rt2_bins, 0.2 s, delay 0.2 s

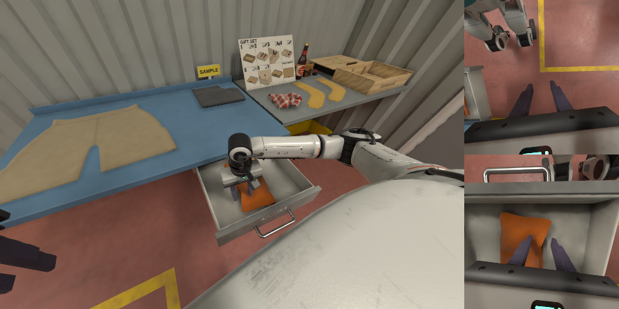R 381 -238 739, -2 -8 -100, 26 96 -8, 50. L 359 238 948, 0 0 -100, 1 100 0, 45. Base. Head -32 46. Camera 139 -42 1281, 59 -37 -72, -52 -85 0

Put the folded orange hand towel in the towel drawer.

0 128 128 127 128 129 128 155 128 128 128 128 128 128 164 128 128 128 128 128
